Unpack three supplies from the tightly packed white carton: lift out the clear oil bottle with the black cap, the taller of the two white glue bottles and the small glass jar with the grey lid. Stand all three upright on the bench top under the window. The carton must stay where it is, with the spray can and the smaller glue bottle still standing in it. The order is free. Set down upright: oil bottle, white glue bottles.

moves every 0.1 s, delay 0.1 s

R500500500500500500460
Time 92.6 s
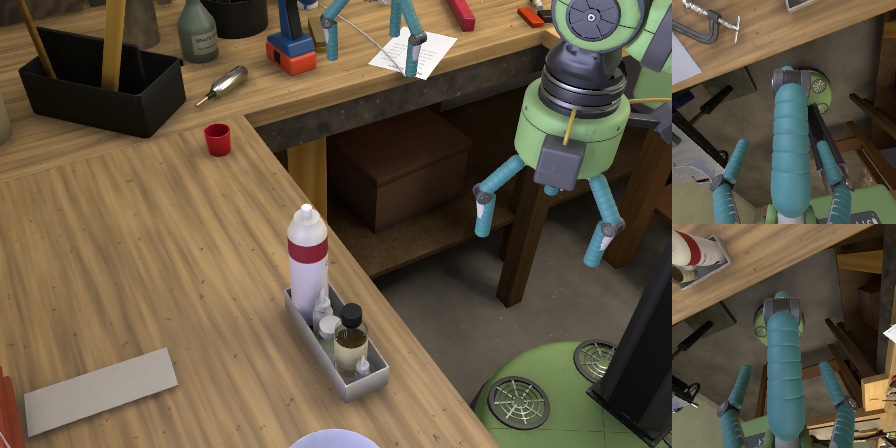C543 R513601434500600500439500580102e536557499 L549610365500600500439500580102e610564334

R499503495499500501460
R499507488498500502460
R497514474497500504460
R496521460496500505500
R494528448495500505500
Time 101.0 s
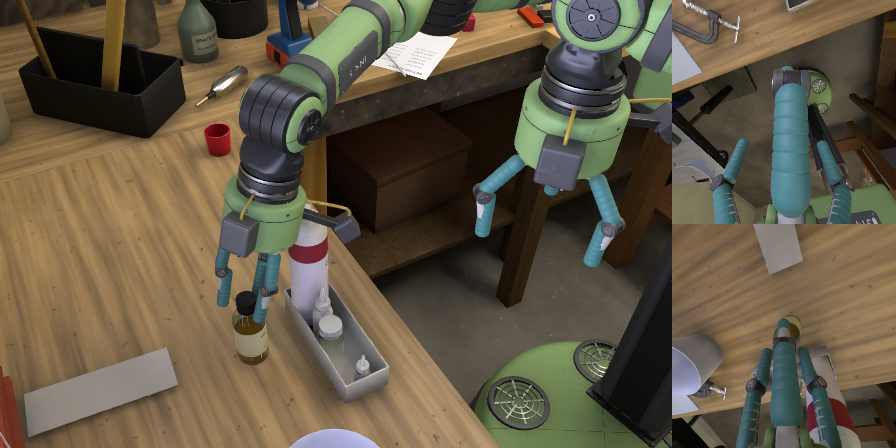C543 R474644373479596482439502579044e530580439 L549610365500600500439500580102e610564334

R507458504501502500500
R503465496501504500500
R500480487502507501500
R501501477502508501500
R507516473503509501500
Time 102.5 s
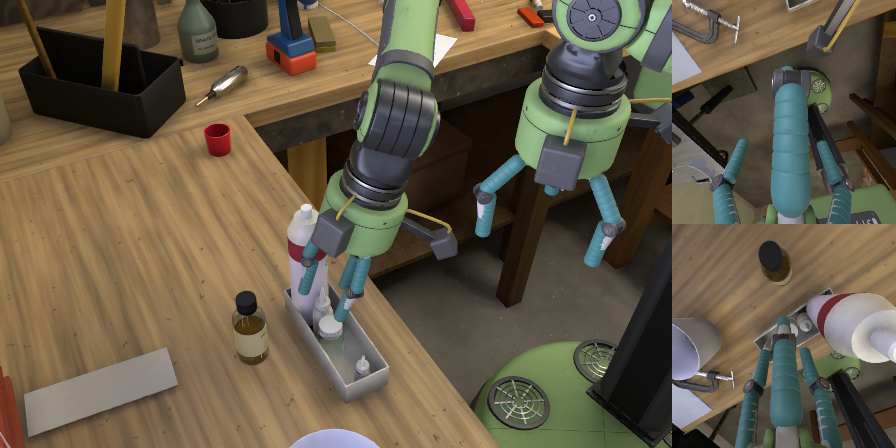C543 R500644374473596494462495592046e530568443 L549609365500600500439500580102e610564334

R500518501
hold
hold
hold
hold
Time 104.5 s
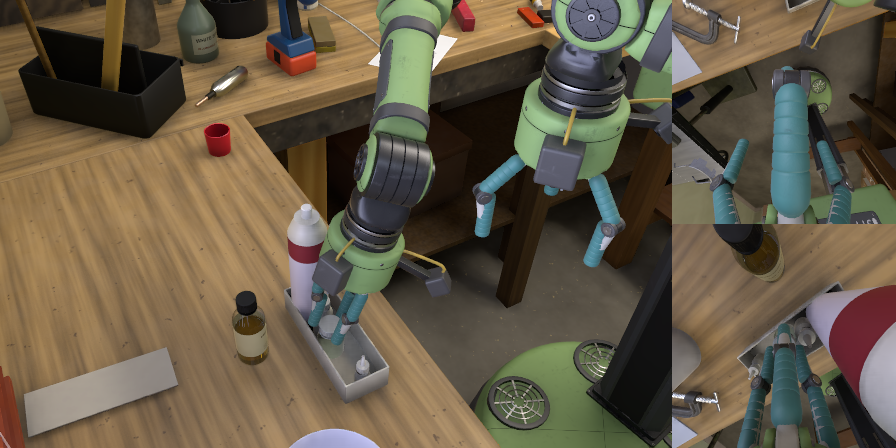C543 R498656374473596495463495593028e530575440 L549610365500600500439500580102e610564334

hold
R500491500500500500496
R500480500
R500463500
R500448500
R500435500e505466508
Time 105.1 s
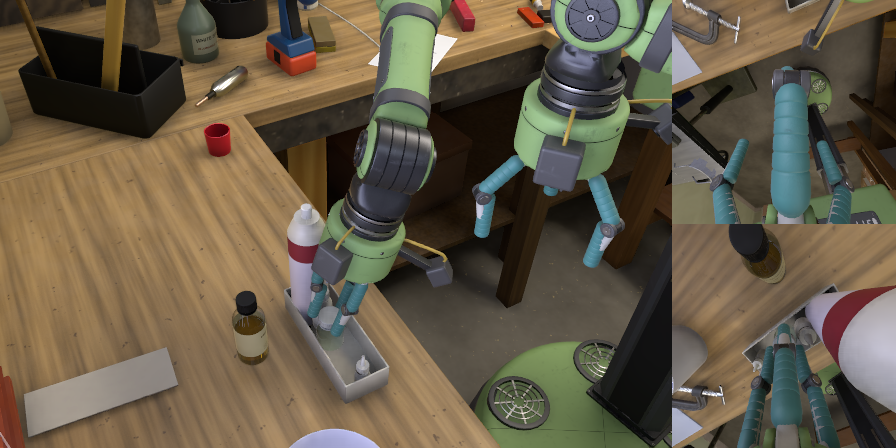C543 R498648374473596495463495593028e530571442 L548610365500600500439500580102e610564334

R499429500e507464507
R495432499
R488440498
R474457497
R461472498
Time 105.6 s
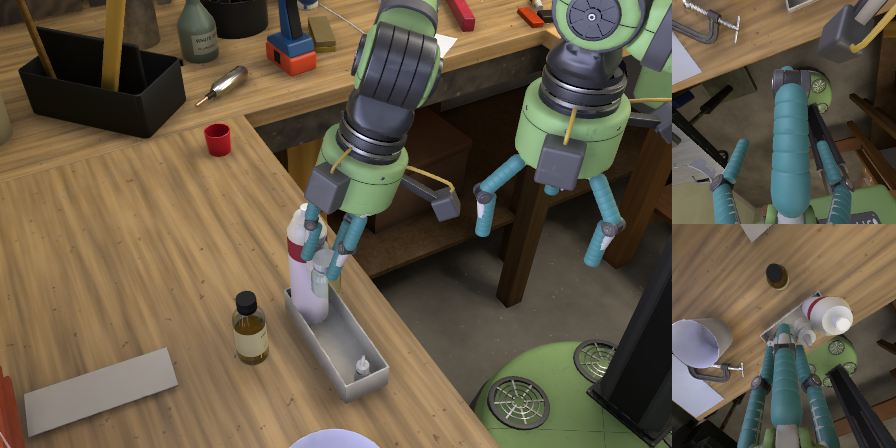C543 R496624374473596495463495593028e532560443 L549609365500600500439500580102e610564334

R453487509
R452495523
R455499541
R459500555
R461503561
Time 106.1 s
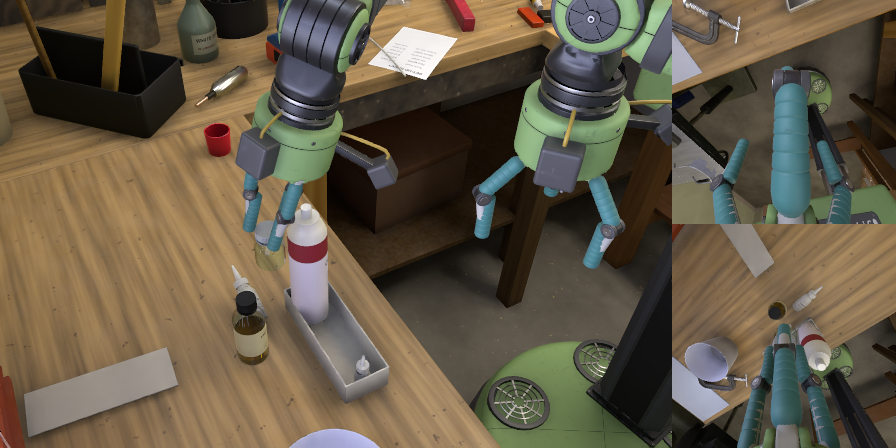C543 R479621382473596495463495593028e530564445 L549610365500600500439500580102e610564334

R463508560
R467516551
R472526540
R478541528
R484555520e494523507
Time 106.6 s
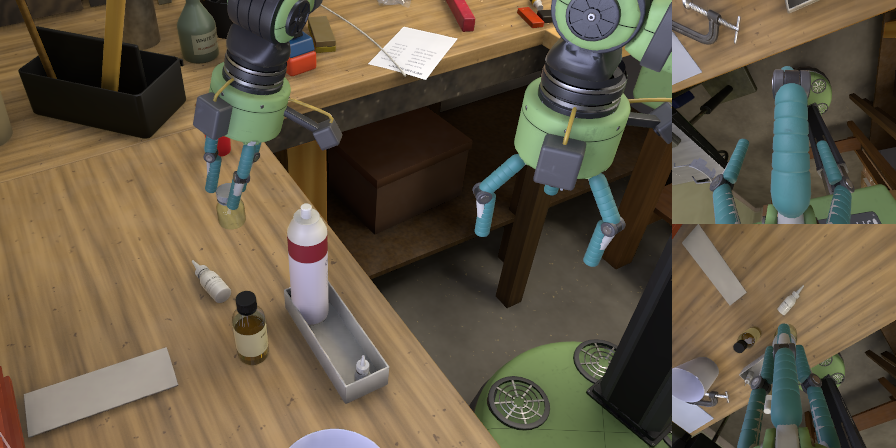C543 R466627401473596495463495593028e526568458 L549610365500600500439500580102e611564334

R490566512
R494568508
R497560504
R499547502
R500529501
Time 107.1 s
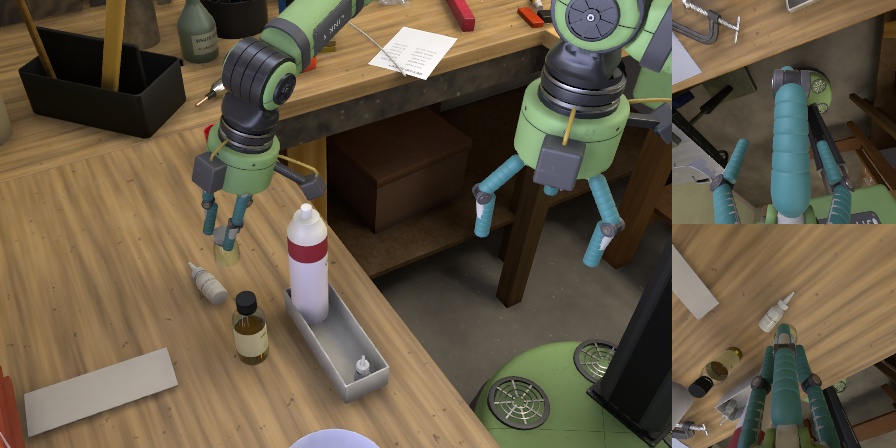C543 R463651404473596495463494593028e524578457 L548610365500600500439500580102e610564334

hold
hold
hold
hold
R507500503
R517500507
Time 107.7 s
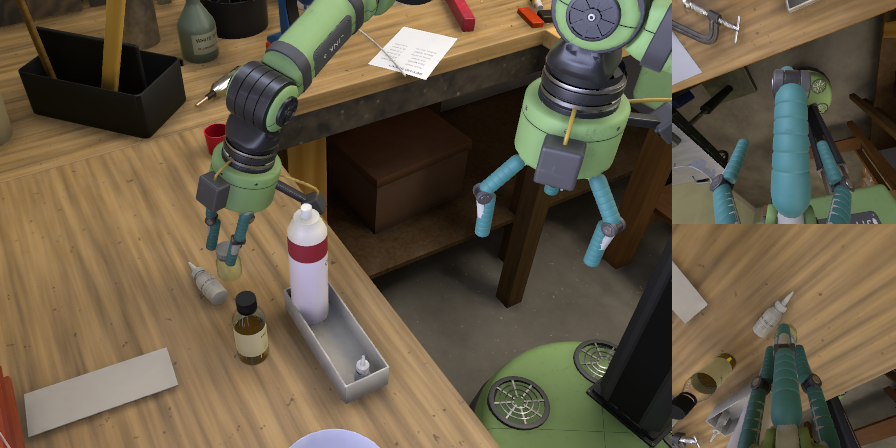C543 R464654405473596495463495593028e524580457 L549610365500600500439500580102e610564334

R532499514
R543498518e499487544
R546500520
R542504518
R529508512
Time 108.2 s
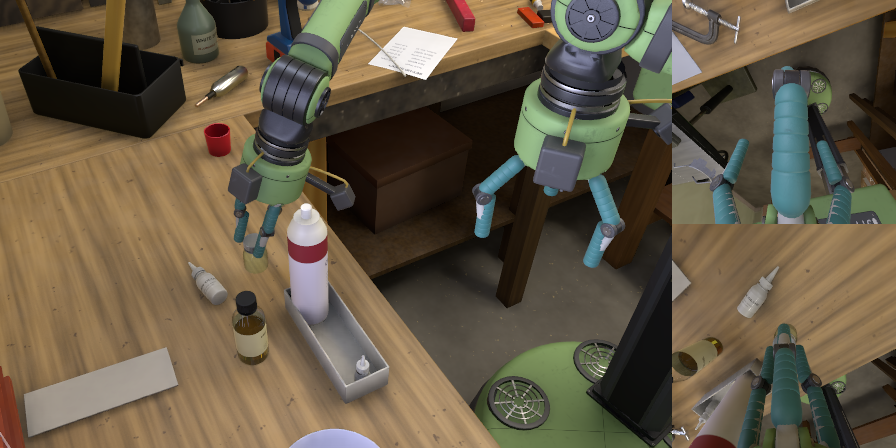C543 R476654410472596495463494593028e524576471 L549610365500600500439500580102e610564334

R516511506
R507509502
hold
hold
hold
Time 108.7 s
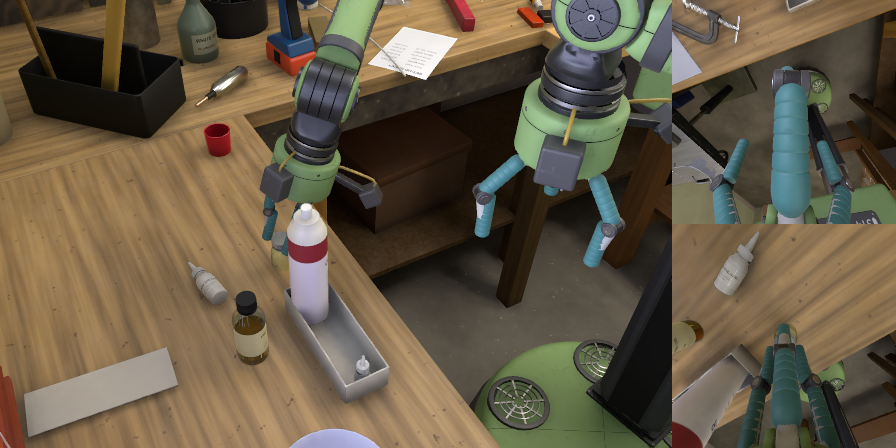C543 R481657412473596495463494593028e524576474 L549610365500600500439500580102e610564334

hold
hold
R499501500500500500518
hold
hold
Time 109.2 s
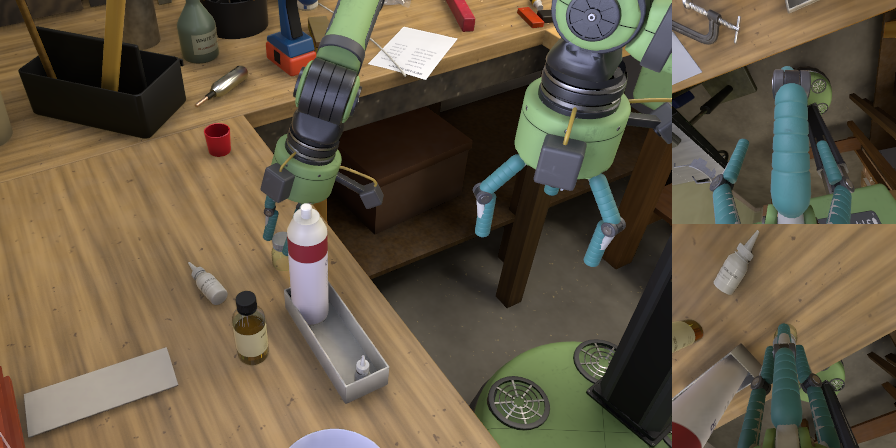C543 R481657412473596495463494593040e524576474 L549610365500600500439500580102e610564334

R500500500
hold
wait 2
R502492501500500500497
R504484501
R504472499499498500500
